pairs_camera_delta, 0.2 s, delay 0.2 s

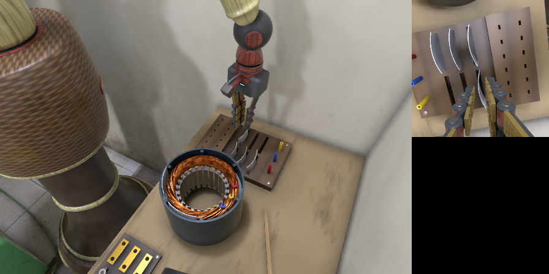R 107 -45 789, 3 65 76, -78 -46 43, 15. Camera 684, -4 -65 -76

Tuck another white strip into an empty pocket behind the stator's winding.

position x=+14 y=+10 z=+32 rotation rx=+0.1 ry=-5.4 rz=-6.9
